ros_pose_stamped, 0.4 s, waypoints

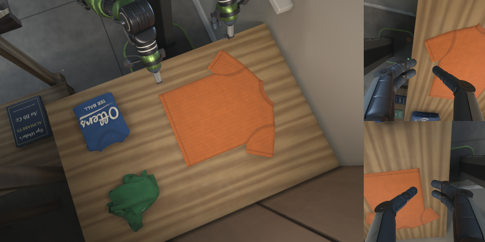R 400 -140 188, 0 0 -100, -100 7 0, 28, tips 0 -23 145, 12 22 147, -12 22 147. L 355 150 187, 0 0 -100, 100 4 0, 32, tips 0 25 145, 12 -24 147, -12 -24 147. Base. Camera 744 -194 973, -18 8 -98, 43 90 0
right_pose: {position: {x: 0.4004, y: -0.1402, z: 0.1879}, orientation: {x: 0.681, y: -0.732, z: -0.001, w: 0.001}}
right_gripper: {position: 0.0278}
right_thumb: {thumb_x: 0.0000, thumb_y: -0.0230, thumb_z: 0.1451}
right_index: {index_x: 0.0115, index_y: 0.0220, index_z: 0.1468}
right_middle: {middle_x: -0.0115, middle_y: 0.0220, middle_z: 0.1468}
left_pose: {position: {x: 0.3545, y: 0.1504, z: 0.1870}, orientation: {x: -0.694, y: -0.720, z: 0.002, w: 0.001}}
left_gripper: {position: 0.0319}
left_thumb: {thumb_x: 0.0000, thumb_y: 0.0251, thumb_z: 0.1452}
left_index: {index_x: 0.0115, index_y: -0.0240, index_z: 0.1465}
left_middle: {middle_x: -0.0115, middle_y: -0.0240, middle_z: 0.1465}
base: {forward: 0.0000, left: 0.0000, turn_left: 0.000}

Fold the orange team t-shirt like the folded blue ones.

right_pose: {position: {x: 0.4005, y: -0.1396, z: 0.0844}, orientation: {x: 0.681, y: -0.732, z: -0.001, w: 0.001}}
right_gripper: {position: 0.0281}
right_thumb: {thumb_x: 0.0000, thumb_y: -0.0233, thumb_z: 0.1452}
right_index: {index_x: 0.0115, index_y: 0.0216, index_z: 0.1468}
right_middle: {middle_x: -0.0115, middle_y: 0.0216, middle_z: 0.1468}
left_pose: {position: {x: 0.3545, y: 0.1512, z: 0.0836}, orientation: {x: -0.694, y: -0.720, z: 0.002, w: 0.001}}
left_gripper: {position: 0.0322}
left_thumb: {thumb_x: 0.0000, thumb_y: 0.0253, thumb_z: 0.1453}
left_index: {index_x: 0.0115, index_y: -0.0242, index_z: 0.1469}
left_middle: {middle_x: -0.0115, middle_y: -0.0242, middle_z: 0.1469}
base: {forward: 0.0002, left: 0.0000, turn_left: 0.000}
